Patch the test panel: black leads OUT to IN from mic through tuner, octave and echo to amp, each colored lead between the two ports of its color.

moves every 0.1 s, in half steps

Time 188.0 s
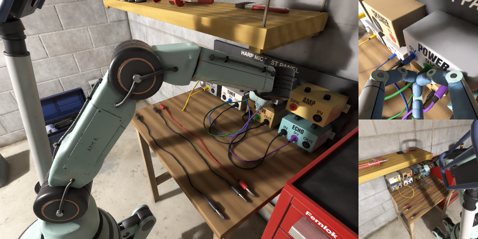C537 R570595413518558579578540453002t500490634i503503629m488506634e477537345

R524504515
R524504515
hold
hold
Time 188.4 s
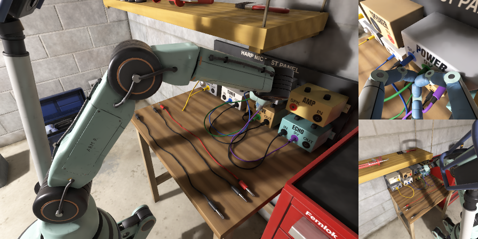C537 R570595414520557580578540452002t500489634i501502629m486505633e477537345

hold
R509506508
R498506500t500511493
R493504497t500506495i504501500m510497495
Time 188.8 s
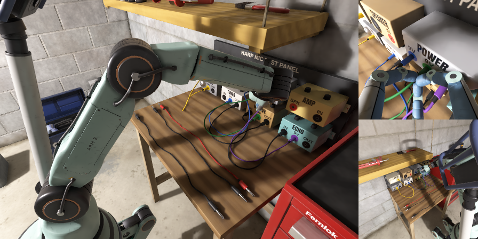C537 R570595413519558579578540452001t500491634i503504629m489506633e476536345

R491502494t500497497i509504502m501500497
R491502494t500491499i512505503m494503499
R493500495t500489500i511505503m492503500
R495498495m492504502
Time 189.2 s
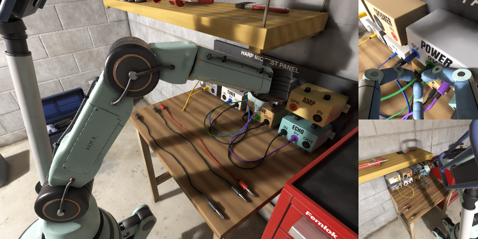C537 R568595412518558579578540453018t500482632i514508632m485508632e475536344

R495498493t500495500i505503501m492504501
R492494486t500496500i505503501m492505501
R490488480t500496500i505503500m492505500
R481484472t500487503i514508506m482511505
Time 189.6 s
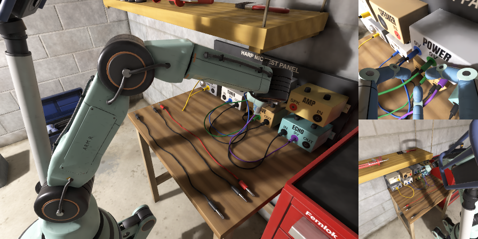C537 R566593409518558579578540453032t500477633i520512633m477513633e473534343

R470482464t500484510i520512514m472517513
R459478459t500481513i517510513m480512513
R455480461498498500500i511506508m493504508
R453488460491492492500m504497503
